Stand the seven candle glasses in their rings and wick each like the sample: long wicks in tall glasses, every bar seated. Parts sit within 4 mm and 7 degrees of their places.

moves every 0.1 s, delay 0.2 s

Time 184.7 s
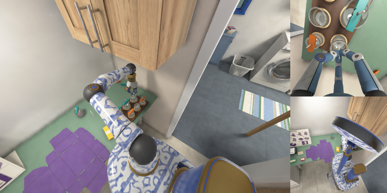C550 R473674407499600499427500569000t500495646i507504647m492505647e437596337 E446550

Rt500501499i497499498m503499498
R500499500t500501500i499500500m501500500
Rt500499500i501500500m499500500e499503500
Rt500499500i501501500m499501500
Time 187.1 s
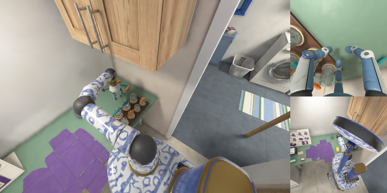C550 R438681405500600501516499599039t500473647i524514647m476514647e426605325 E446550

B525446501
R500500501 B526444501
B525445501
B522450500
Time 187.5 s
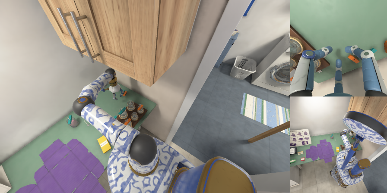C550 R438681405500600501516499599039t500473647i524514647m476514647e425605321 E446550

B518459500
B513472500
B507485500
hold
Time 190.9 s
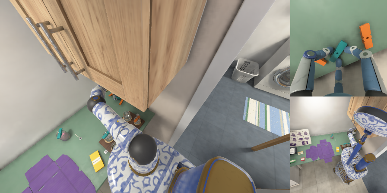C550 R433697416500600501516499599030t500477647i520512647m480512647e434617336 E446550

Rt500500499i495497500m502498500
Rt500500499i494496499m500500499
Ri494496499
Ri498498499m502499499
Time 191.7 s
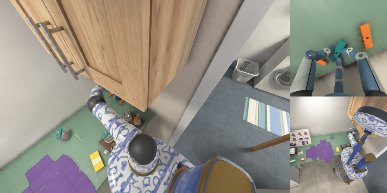C550 R433697416500600501516499599019t500478647i512509647m486509646e434617336 E446550

R502484496500498500500i497495498m501498499
R506475488500493500500i498495498
R512467477500487499500
R518463465499481499500e479473468
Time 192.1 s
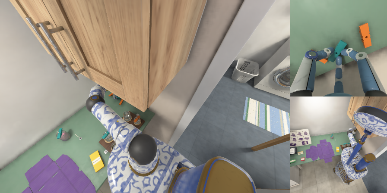C550 R433692414500600501513499599019t500478647i512509646m487509646e431612333 E446550

R523464456499475499500e479472463
R526468450498472498500i499495499m501497499e481472460
R528471446498470498500e485469459
R528474444498469498500e489471460
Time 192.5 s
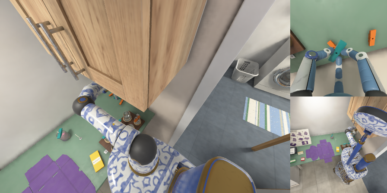C550 R443677396500600501478499598019t500478647i512508646m487509646e423600318 E446550

R529476444497469498500i495496497m503497498e492472460
R528478446497470498500e496473463
R526480449497471498500e499473465
R522483457498476498500e501478469
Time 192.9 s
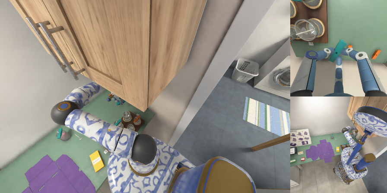C550 R454667374502600500439501579018t500478647i512508646m487508645e419588301 E446550

R516487469498482499500e502484479
R510492482498489499500
R505497492i497496498m502498499
hold
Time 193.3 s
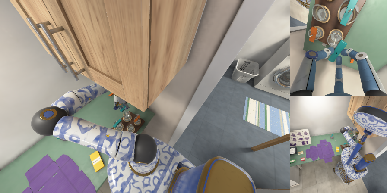C550 R461662360503600499421503561018t500478647i511508646m488508645e420580292 E446550

hold
hold
R501507501502499501500
R501514501504498502500i498495499m502497499
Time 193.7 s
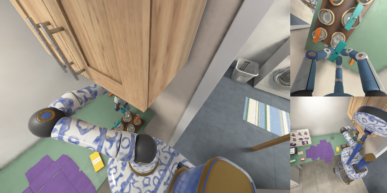C550 R462661359504600498420504559018t500478647i511508646m488508645e420580291 E446550

R501519500503498502500
R500520500
R500521500e497511506
R500519500e496513505
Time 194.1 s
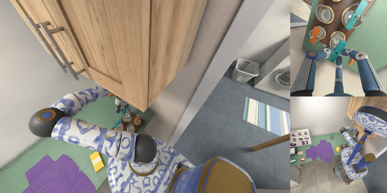C550 R462669359502600502418500558018t500478647i512508646m488508645e419582292 E446550

R501516500
R500512500
R500507500
R500502500
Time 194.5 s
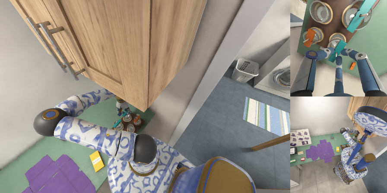C550 R462675359502600502418500558018t500478647i512508646m488508645e418586294 E446550

hold
hold
Rt500503499i499497499m501499500
R500499500t500501500i499500500m500499500
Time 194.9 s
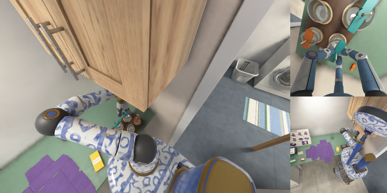C550 R462676359502600502418500558018t500478647i512508646m488508645e418586294 E446550

Rt500499500i501501500m499500500
Rt500498500i502501500m498501500
Rt500498500i503501500m498501500
Rt500497500i503501500m497502500
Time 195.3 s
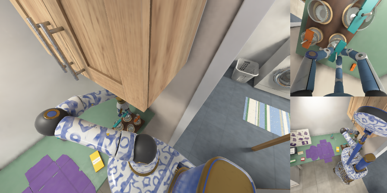C550 R462676359502600502418500558021t500476647i512509646m487509645e418586294 E446550

Rt500494499i510505500m492504500
Rt500497499i509504500m492504501
Rm493503501
Rt500501500
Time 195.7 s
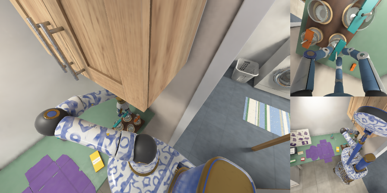C550 R462676359502600502418500558034t500471647i520513646m481512646e418586294 E446550

Ri502500500
hold
R500494500m499500500
R500485500
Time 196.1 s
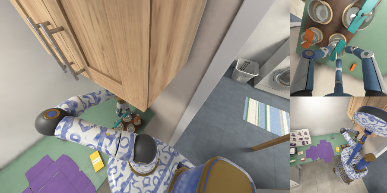C550 R462676359502600502418500558038t500472647i524514647m477514646e418586294 E446550

R499478502
R496474506e503490496
R490479515500501501500e502496502
R481490528501502502500e502503513
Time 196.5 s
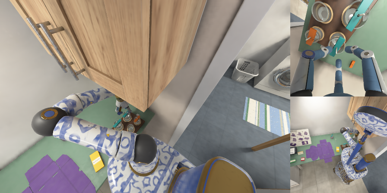C550 R461667361502600502418500558039t500472647i524514647m476514646e419582293 E446550

R473502540501502502500e501510523
R468511548501503503500e501516530
R465517551502503503500e503520535
R464520553502503504500e505522536
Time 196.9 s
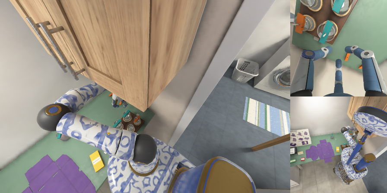C550 R449668378499600503421497561039t500472647i524514647m476514646e420585301 E446550

R464520553502503504500e507524536
R464520553503503504500e510524537
R464520553503503504500e514525539
R464520552503503504500e518526541
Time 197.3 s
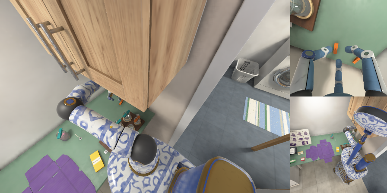C550 R434676400495600505423493564039t500472647i524514647m476514646e423595317 E446550

R465520551502503505500e523529541
R467519549502503505500
R472516541502502504500
R479512530
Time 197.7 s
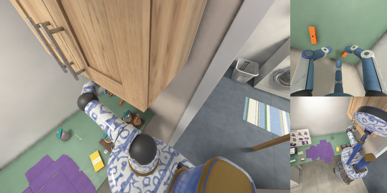C550 R420684421491599507427489567039t500472647i524514647m476514646e433608334 E446550

R487507518502501503500
hold
hold
hold
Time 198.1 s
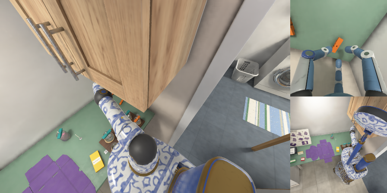C550 R416686427489599508428486568039t500472647i524514647m476514646e442613344 E446550

hold
R500507500
R500513500
R500519500
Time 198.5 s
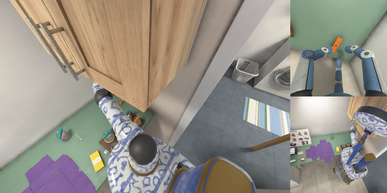C550 R415687427488599509428486568039t500472647i524514647m476514646e442614344 E446550

R500522500
R500520500
R500513501
R500507500
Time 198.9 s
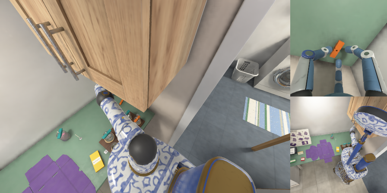C550 R416696427489599509428486568039t500472647i524514647m476514646e443618345 E446550

hold
hold
hold
Rt500505500i496498500m504498500
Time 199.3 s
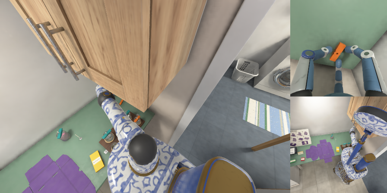C550 R415697427488599509428486568039t500472647i524514647m476514646e444619345 E446550

hold
Rt500505500i496498500m504498500
Rt500505500i496498500m504498500
Rt500505500i496498500m504498500
Rt500501500i496497500m504497500
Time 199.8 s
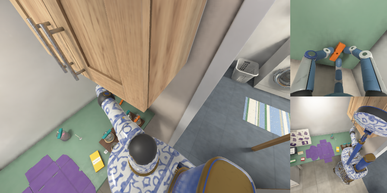C550 R415697427488599509428486568027t500479647i519511647m481511647e444619345 E446550

Rt500499500i500499500m504497500
Rm502498500
Rt500506498i495497498m503498498
Rt500508497i493496497m504497497
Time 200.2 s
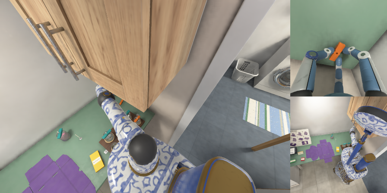C550 R415697427488599509428486568026t500478647i518511647m484510647e444619345 E446550

R500499500m503497498
R500496500t500506498i497496498
R500491498m502496499
R500486495i499495499
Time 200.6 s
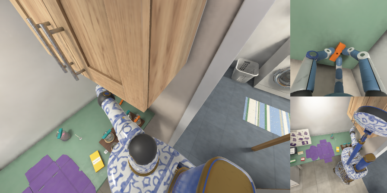C550 R415697427488599509428486568021t500480647i515510646m485510646e444619345 E446550

R500480487e479485482
R501473475500499499500e468477469
R501469461e462469458
R502470449499498499500e463467449
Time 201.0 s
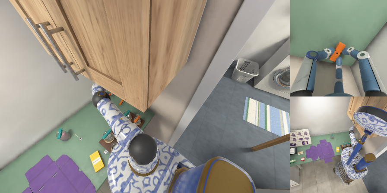C550 R416687420489599509427485567021t500479647i515509646m485510646e435612337 E446550

R502473443e468469445
R502476440499498499500m500496499e474469443
R502479439499498498500e480473443
R502479438e485475443
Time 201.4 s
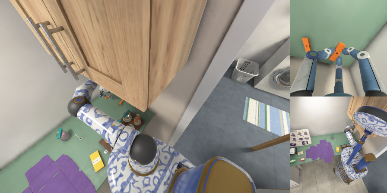C550 R417676396488599509426485565021t500479647i515509646m485509646e422598315 E446550

R502479438498498498500e490477443
R502479438e495477443
R502480441498498498500e500478444
R502482445e504481447
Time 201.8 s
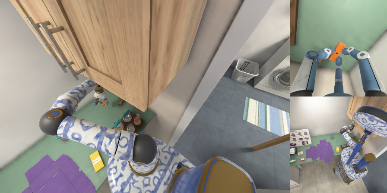C550 R417669374489599508424487564022t500479647i515509646m485509646e417588290 E446550

R501485454499498499500e506485456
R501489466
R501493480
R500497492499500499500
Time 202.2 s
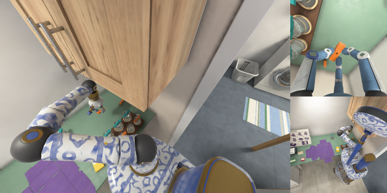C550 R418662354490599507423488562022t500479647i515509646m485509646e419581272 E446550

hold
hold
hold
B496499500
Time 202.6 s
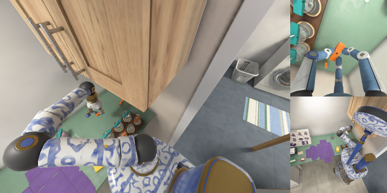C550 R418662353490599506422489562022t500479647i515509646m485509646e420580270 E446550

B485496500
B469492500
B456489500
B449487500
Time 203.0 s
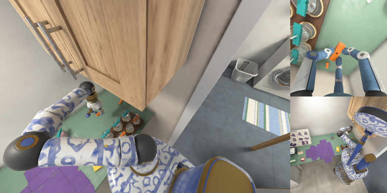C550 R418662353491599506422489562022t500479647i515509646m485509646e420580270 E446550

Rt500507497i500496499 B449487500
B456489500
B469492500
B486496500
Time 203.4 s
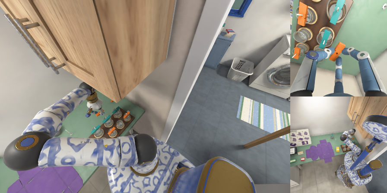C550 R417662353490599506422488562022t500479647i516510646m485509646e417580271 E446550

hold
hold
hold
hold
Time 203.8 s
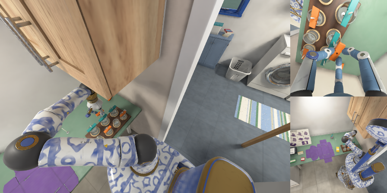C550 R418662353491599506422489562022t500479647i516510646m485509646e420580270 E446550

hold
R500500500
hold
hold
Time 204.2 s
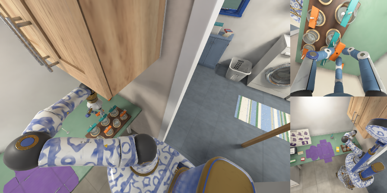C550 R418662353491599506422489562022t500479647i516510646m485509646e419580270 E446550

hold
R501501489
R501503475500499500500
R501505456e510497460
R502507443499498499500e515499447
R502508436499498499500e521500441
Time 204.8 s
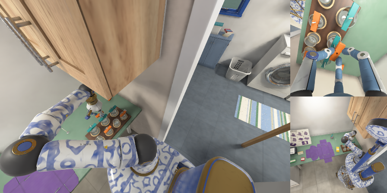C550 R418663346490599506422489561022t500479647i516510646m485509646e422579261 E446550

R503507437499498499500e526500443
R503506450e524500455
R502505466e518501471
R500503483
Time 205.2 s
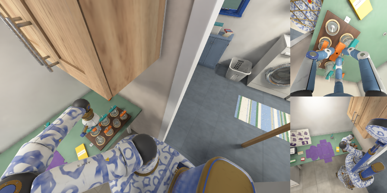C550 R419666319491599506420489559022t500479647i516510646m485509646e431579238 E446550

hold
hold
hold
R501507501496498496500
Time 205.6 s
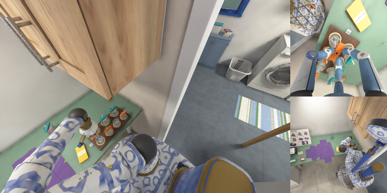C550 R419667314491599505420490559022t500479647i516510646m485509646e434579234 E446550

R501514501494498493500
R500519502495499494500
R501520500
R501520500e492513504
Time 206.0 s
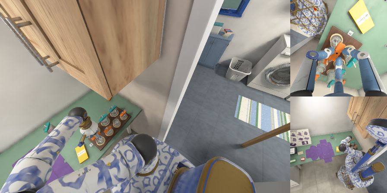C550 R419672314498600499419499558022t500479647i516510646m485509646e430582238 E446550

R500519500
R500516500
R500511500
R500506500
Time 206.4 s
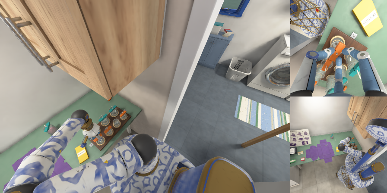C550 R420680314499600499419500558022t500479647i516510646m485509646e427586240 E446550

hold
hold
hold
Rt500503499i500498500m500498500
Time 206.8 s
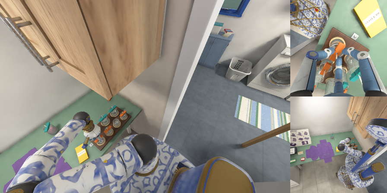C550 R419682314498600499419499558022t500479647i516510646m485509646e426587240 E446550

Rt500501500i499500500m501500500
R500499500t500499500i501500500m499500500
Rt500499500i502501500m498501500
Rt500498500i503501500m497501500
Rt500497500i503501500m497501500
Rt500495499i506503500m494503500
